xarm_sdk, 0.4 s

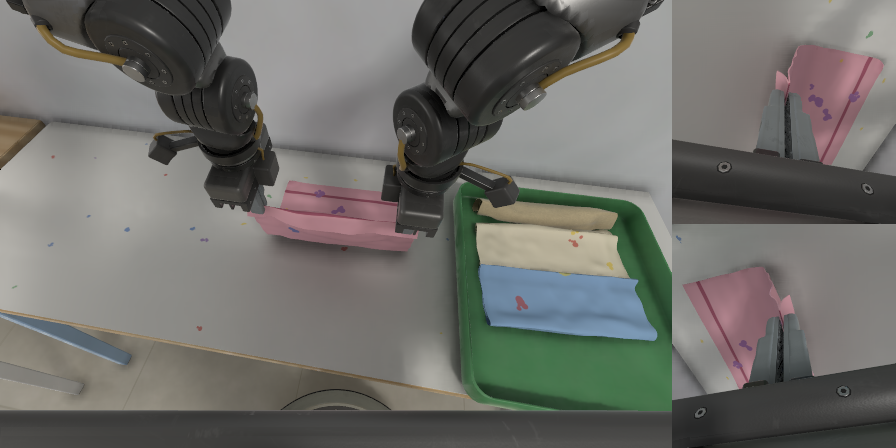R 398 -105 173, 13 -2 -99, -98 17 -13, 2. L 436 121 172, 12 -2 -99, 98 -17 12, 2. Base. Head 0 55. Camera 122 -1 567, 57 0 -82, 0 -100 0
right.set_servo_cartesian([397.8, -105.0, 173.3, -172.7, -0.2, -99.8])
right.set_gripper_position(19)
left.set_servo_cartesian([436.1, 120.9, 172.2, 173.2, -0.3, 80.2])
left.set_gripper_position(18)
base.move(0.0, 0.0, 0.0)
head.move(0.0, 55.1)

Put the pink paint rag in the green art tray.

right.set_servo_cartesian([365.0, -99.5, 135.0, -175.3, -0.3, -99.8])
right.set_gripper_position(24)
left.set_servo_cartesian([402.6, 127.4, 134.5, 175.5, -0.3, 80.3])
left.set_gripper_position(24)
